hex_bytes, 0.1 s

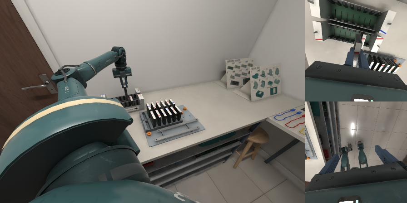R 370 225 29, 0 100 0, 59 0 -81, 110. L -191 323 625, 0 100 -1, 94 0 34, 14. Base. Head 54 36. Camera 538, 0 59 81, 100 0 0

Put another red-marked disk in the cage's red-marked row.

8008008008008008000007FF7FC816800800800FFF800800800800800
